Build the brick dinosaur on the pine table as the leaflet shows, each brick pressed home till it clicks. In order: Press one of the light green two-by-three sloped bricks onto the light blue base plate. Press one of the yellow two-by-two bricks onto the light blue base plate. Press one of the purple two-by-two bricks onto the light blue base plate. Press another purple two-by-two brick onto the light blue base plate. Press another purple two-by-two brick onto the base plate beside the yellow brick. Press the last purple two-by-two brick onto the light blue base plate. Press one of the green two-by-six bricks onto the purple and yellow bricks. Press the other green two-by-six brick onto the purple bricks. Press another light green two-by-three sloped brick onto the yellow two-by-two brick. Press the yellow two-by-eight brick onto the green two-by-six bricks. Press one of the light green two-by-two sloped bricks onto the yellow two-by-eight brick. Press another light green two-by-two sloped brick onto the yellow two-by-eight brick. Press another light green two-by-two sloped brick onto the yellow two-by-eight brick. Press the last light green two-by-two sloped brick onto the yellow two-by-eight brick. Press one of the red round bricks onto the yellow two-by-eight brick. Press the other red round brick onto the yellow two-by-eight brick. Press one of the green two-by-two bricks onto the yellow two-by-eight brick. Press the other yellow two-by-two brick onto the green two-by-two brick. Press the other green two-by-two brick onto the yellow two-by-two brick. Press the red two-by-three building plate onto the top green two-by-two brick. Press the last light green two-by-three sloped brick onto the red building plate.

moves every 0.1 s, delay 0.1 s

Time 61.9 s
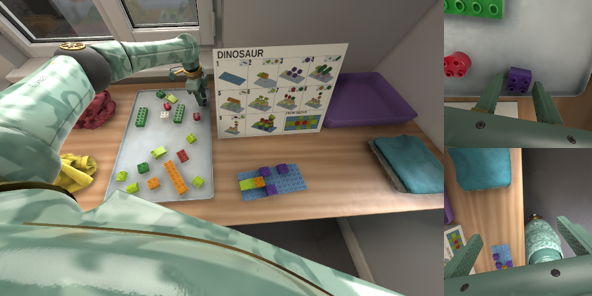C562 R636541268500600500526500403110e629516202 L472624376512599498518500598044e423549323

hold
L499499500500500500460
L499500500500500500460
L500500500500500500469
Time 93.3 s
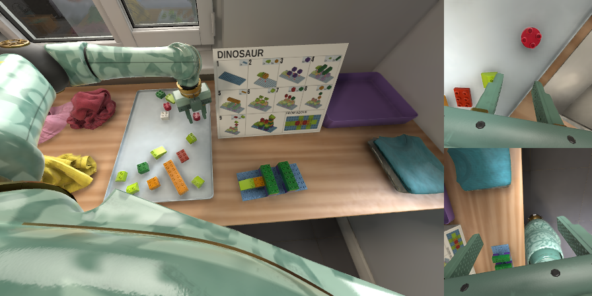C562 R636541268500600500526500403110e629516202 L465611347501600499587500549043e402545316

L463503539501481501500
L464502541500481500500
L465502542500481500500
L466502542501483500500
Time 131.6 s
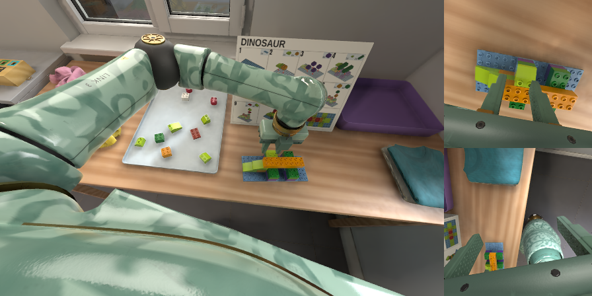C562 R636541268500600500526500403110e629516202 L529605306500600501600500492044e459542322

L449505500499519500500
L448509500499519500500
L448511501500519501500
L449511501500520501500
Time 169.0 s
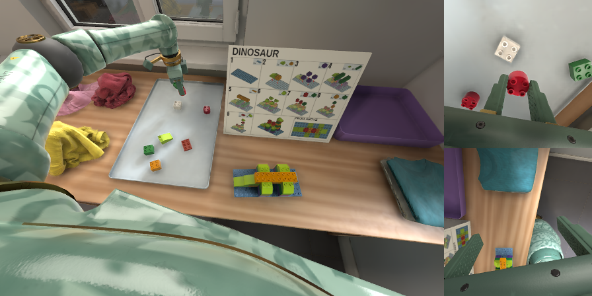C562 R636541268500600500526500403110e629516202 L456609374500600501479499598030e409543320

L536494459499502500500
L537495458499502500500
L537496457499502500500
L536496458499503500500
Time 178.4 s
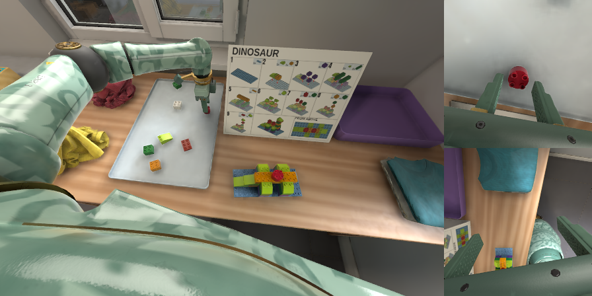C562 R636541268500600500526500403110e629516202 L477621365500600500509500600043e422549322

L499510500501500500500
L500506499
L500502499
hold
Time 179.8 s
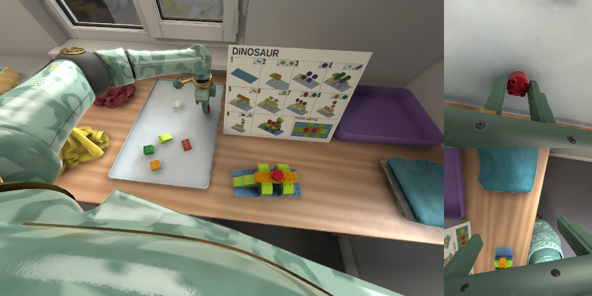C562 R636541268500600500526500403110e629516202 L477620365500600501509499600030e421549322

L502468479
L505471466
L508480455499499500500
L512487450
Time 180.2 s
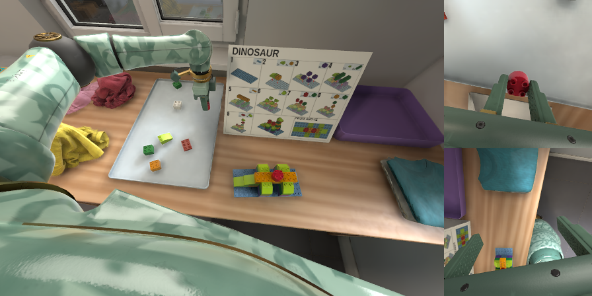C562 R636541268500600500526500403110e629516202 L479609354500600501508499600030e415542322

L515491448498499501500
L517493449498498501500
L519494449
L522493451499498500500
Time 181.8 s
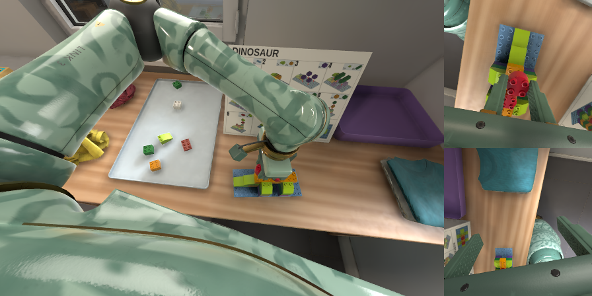C562 R636541268500600500526500403110e629516202 L525600286499600500499500600030e465531321

hold
L499500500
hold
hold
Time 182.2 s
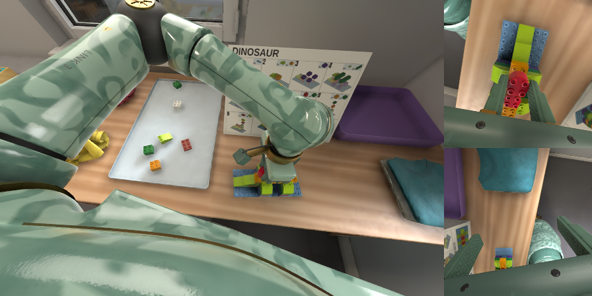C562 R636541268500600500526500403110e629516202 L526601285500600500499500600030e465531321

hold
hold
L499500500
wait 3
L500505500500499500500
L501511499
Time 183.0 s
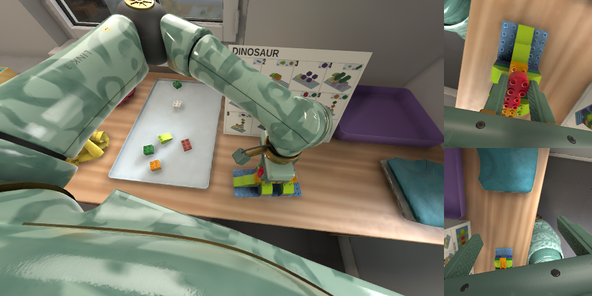C562 R636541268500600500526500403110e629516202 L525602286500600500498500600030e465532321

L501511499
L500509500
L500507500
L500505500
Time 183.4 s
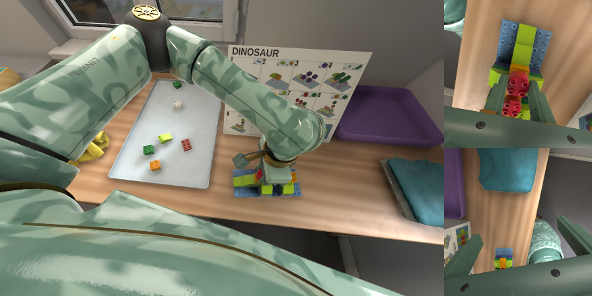C562 R636541268500600500526500403110e629516202 L526607285500600500498500600030e465535321

L500504499
L499504499
L499506500
L499509500
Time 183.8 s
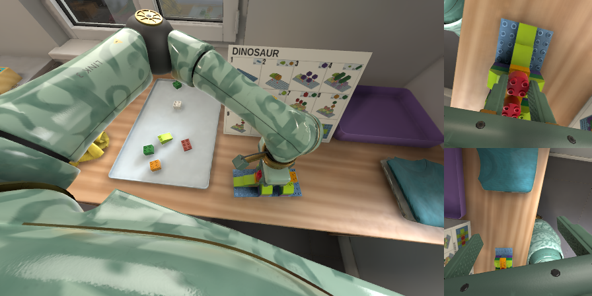C562 R636541268500600500526500403110e629516203 L526608286500600500498500600030e465536321

L499511500
L500513500
hold
L499510500
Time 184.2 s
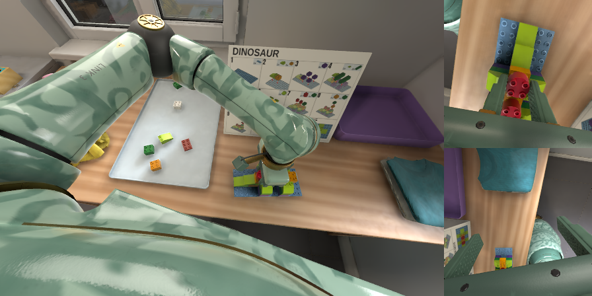C561 R636541268500600500526500403110e629516203 L526610286500600500498500600031e466537321

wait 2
L499505500
L499501500500500500510
L499500500500500500505
hold
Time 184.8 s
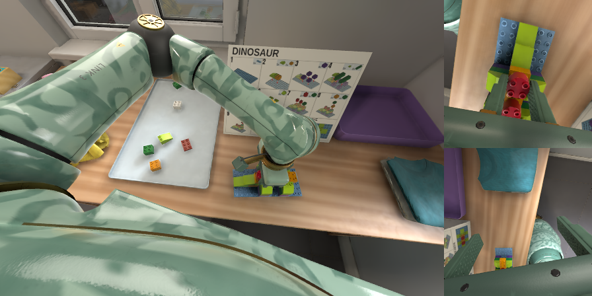C562 R636541268500600500526500403110e629516202 L526609285500600500498500600040e465537321

hold
hold
hold
L500492499
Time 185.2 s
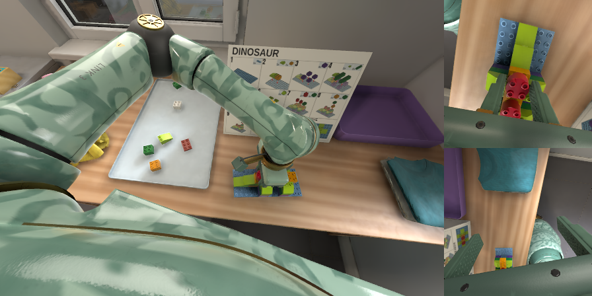C562 R636541268500600500526500403110e629516202 L526609285500600500498500600035e465537321

L498483500
L490476506e488485504
L481474514500499500508e476483507
L469483521e462489510
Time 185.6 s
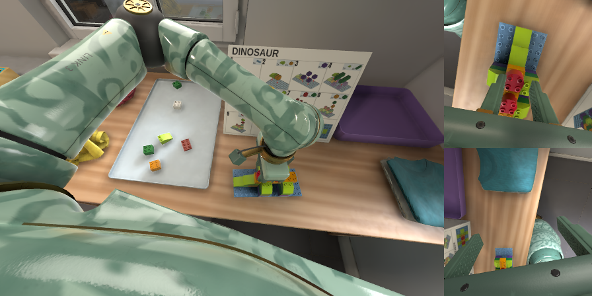C562 R636541268500600500526500403110e629516202 L521601288500600500498500600040e460531323

L460494526500499500500e452497510
L456503527500498501500e448504508
L455507526500497501500
L454509523500497500500
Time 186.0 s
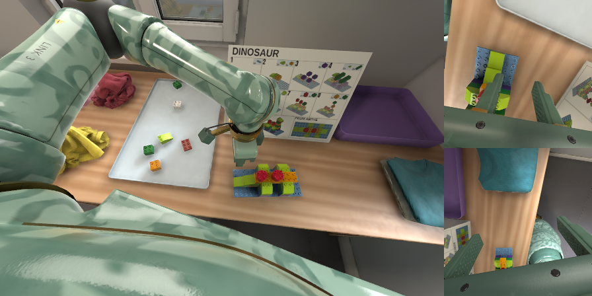C562 R636541268500600500526500403110e629516202 L503600300500600500495500600043e437531325

L452508521500497500500
L451508520500496501500
L451509518500495501500
L451509515500495501500
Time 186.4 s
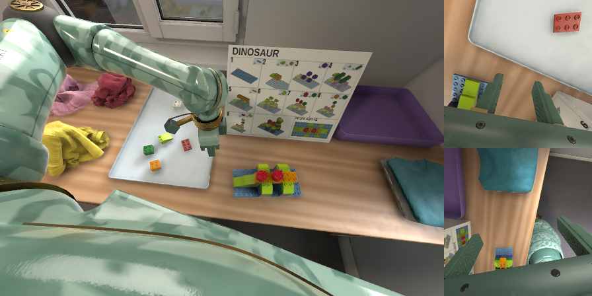C562 R636541268500600500526500403110e629516202 L479605309500600500488500599043e412534321

L450508514500496500500
L450508512500496500500
L450509510500495501500
L450509507500495501500
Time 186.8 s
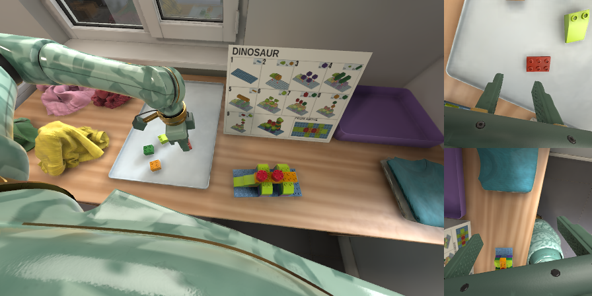C562 R636541268500600500526500403110e629516202 L460608313500600500482500598043e390537309

L449508505500496500500
L449508503501497500500
L450509502501497500500
L456511501500497500500
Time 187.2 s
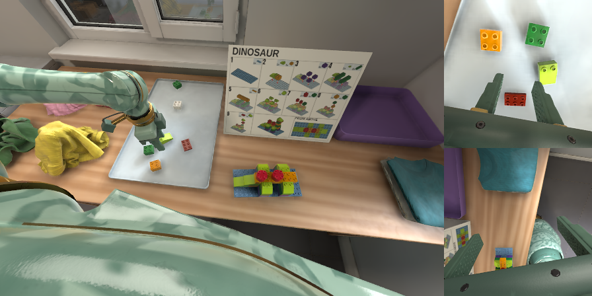C562 R636541268500600500526500403110e629516202 L437612315501600500477500597043e372538289

L464512500500498501500
L476512499
L486510499
L494505499
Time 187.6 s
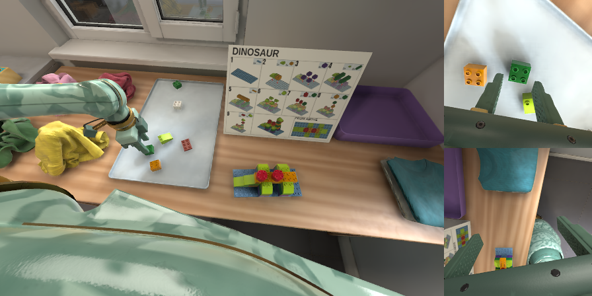C562 R636541268500600500526500403110e629516202 L425617314500600500475500597043e367538280

hold
hold
L500500500
L500501500
L501504500500499500500
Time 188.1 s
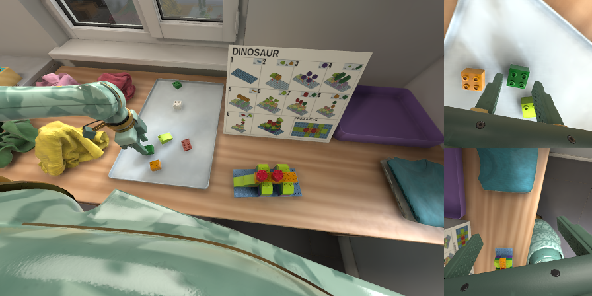C562 R636541268500600500526500403110e629516202 L425618314500600500475500597043e367538280

L501507500
L500510500
L500512499
L501510499
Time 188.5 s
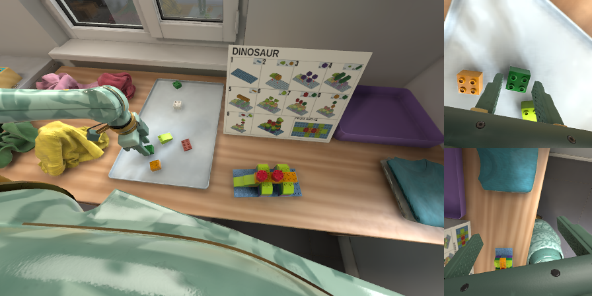C562 R636541268500600500526500403110e629516202 L426622314500600500474500597043e368539282

L501506500
L500502500
hold
hold
L500500500500500500460
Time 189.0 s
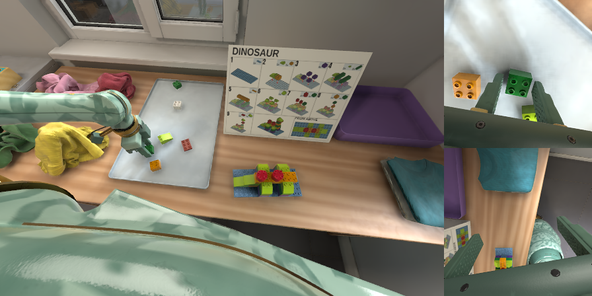C562 R636541268500600500526500403110e629516202 L426623314500600500474500597043e368539282

L500500500500500500460
L500500500500500500461
hold
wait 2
L499492500
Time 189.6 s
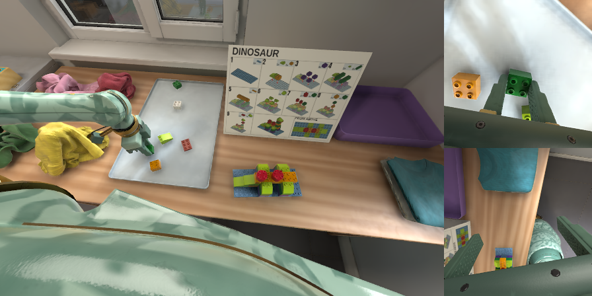C562 R636541268500600500526500403110e629516202 L426623314500600500474500597031e368539282

L501483500
L509472501
L520467502
L533472504500501500500
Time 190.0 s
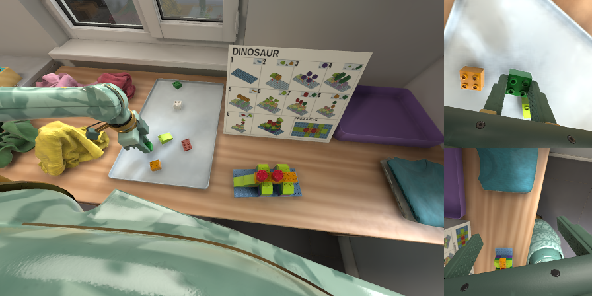C562 R636541268500600500526500403110e629516202 L429614315500600500474500597031e369538283

L545481505e525496541
L551488504500502500500e534497547
L552492502500502500500e540498546
L552495499499502500500
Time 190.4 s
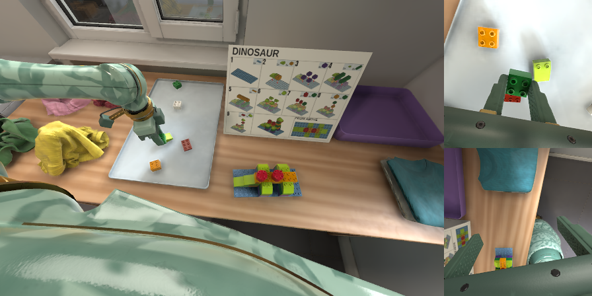C562 R636541268500600500526500403110e629516202 L448607317500600500476500597031e382537302

L552495499500503499500
L553494497500503499500
L553494495500503499500
L552495493500504500500
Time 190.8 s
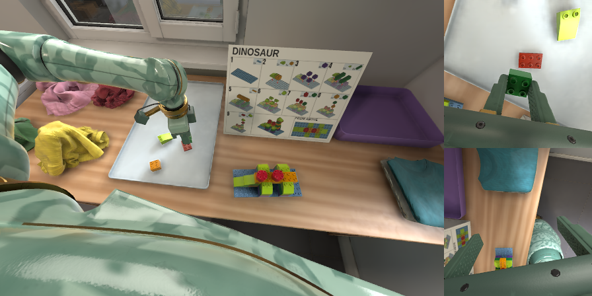C562 R636541268500600500526500403110e629516202 L471605316500600500480500598031e404535318

L551495490500504500500
L551494488501504499500
L551494487501504499500
L550495485500504499500
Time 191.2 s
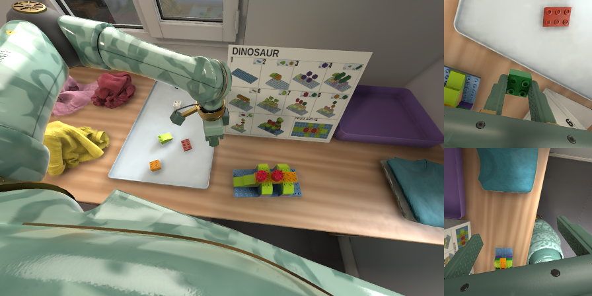C562 R636541268500600500526500403110e629516202 L494603312499600500486499599031e428533325

L550495483500504499500
L549495481500504499500
L548495480500504499500
L547494478500504499500
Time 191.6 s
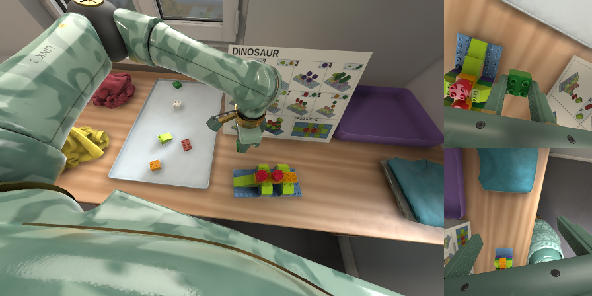C562 R636541268500600500526500403110e629516202 L516601305499600500492500600031e452532324

L547494476500503499500
L546495474500502499500
L545497473500502499500
L539500475
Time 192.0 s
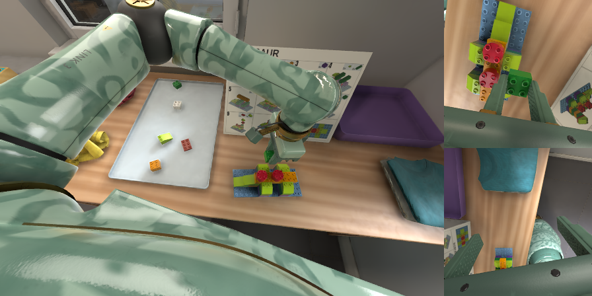C562 R636541268500600500526500403110e629516202 L539598293499600500496500600031e473531317

L532502478500501499500
L522505485500501499500
L512507492
L504505498
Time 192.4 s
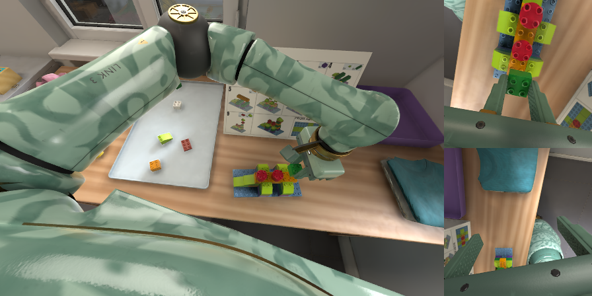C562 R636541268500600500526500403110e629516202 L549600286500600500498500600031e484533311

hold
hold
hold
L499506500
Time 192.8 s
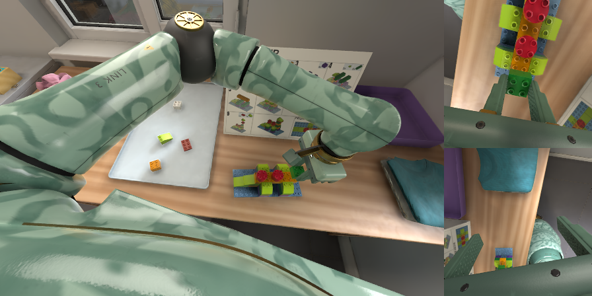C562 R636541268500600500526500403110e629516202 L550601286500600500498500600031e484533311

L499512500e500513500
L500513500500501500500
L500510500
L500506500
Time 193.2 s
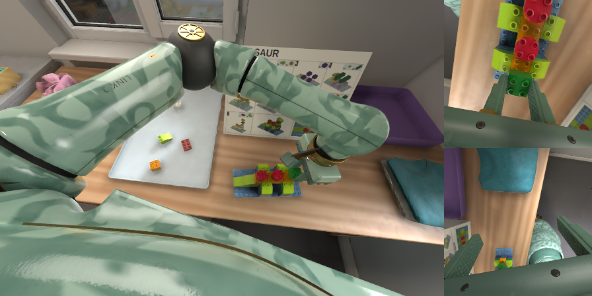C562 R636541268500600500526500403110e629516202 L550606286500600500498500600031e484538311

L499504500
L499504500
L500505500
L500506500
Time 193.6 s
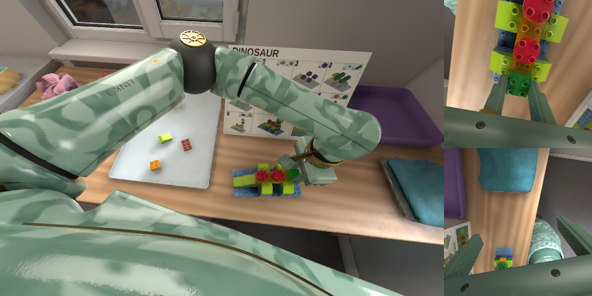C562 R636541268500600500526500403110e629516202 L550608286500600500498500600031e484539311

L500509500
L500511500
L500514500
hold
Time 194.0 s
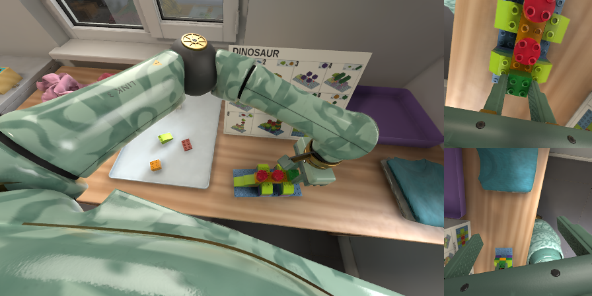C561 R636541268500600500526500403110e629516203 L550609286500600500498500600031e484540311

hold
hold
L499505500
L499502500500500500510
L499501500500500500504
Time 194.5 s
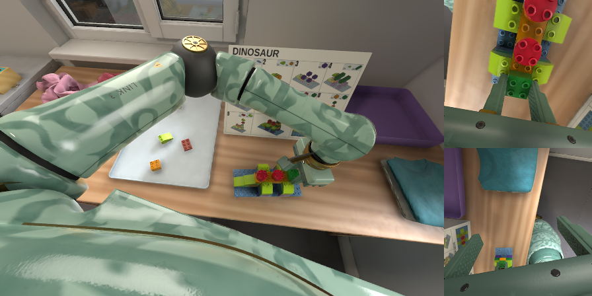C562 R636541268500600500526500403110e629516202 L550610286500600500498500600035e484540311

hold
hold
hold
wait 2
L500492500
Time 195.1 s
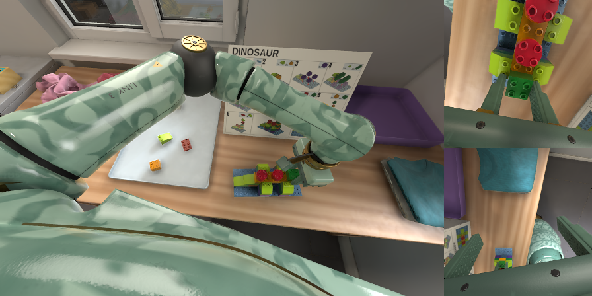C562 R636541268500600500526500403110e629516202 L550610286500600500498500600035e484540311

L498483501
L488475507
L477473513500499501509
L465481521
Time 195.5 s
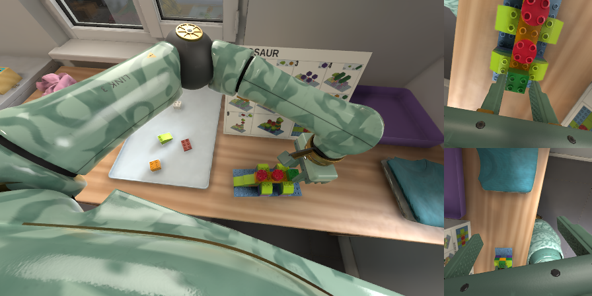C562 R636541268500600500526500403110e629516202 L546602288500600500498500600036e478533314

L456494525500499500500
L451503526499498500500
L450506525500497501500
L450507522500497501500
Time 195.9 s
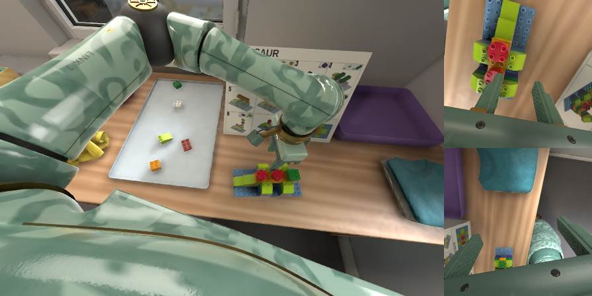C562 R636541268500600500526500403110e629516202 L528600298501600500496500600044e458532323

L449507520500497500500
L448508518500496501500e445507506
L447508517500495501500
L447508514500495501500
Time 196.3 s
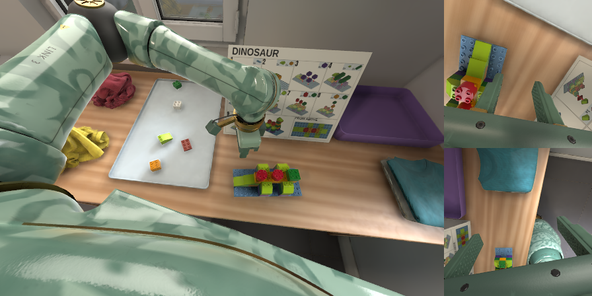C562 R636541268500600500526500403110e629516202 L503604308500600500489500599044e434534325

L447507512500496500500
L446507510500496500500
L445508508500495501500
L446508506500495501500
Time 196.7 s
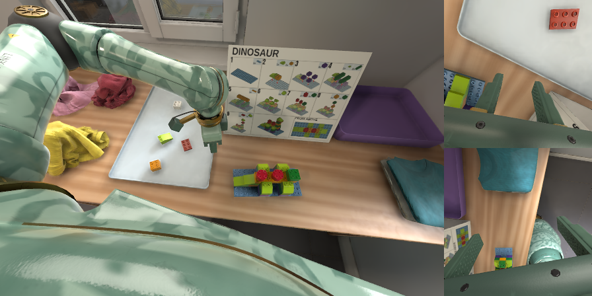C562 R636541268500600500526500403110e629516202 L482606312501600500483500599044e409536320

L446508504500496500500
L445508502500497500500
L446509500500497501500
L452511499
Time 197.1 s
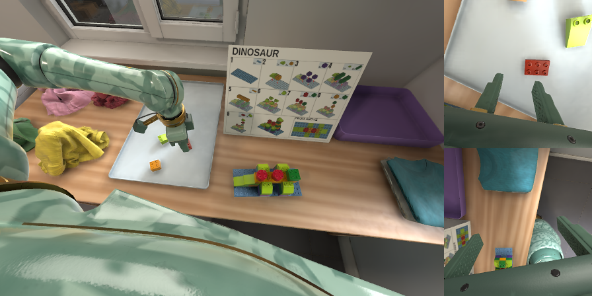C562 R636541268500600500526500403110e629516202 L458610313501600500478500598044e386538305

L460512498500498501500
L473511498
L485510499
L494506500500500500500
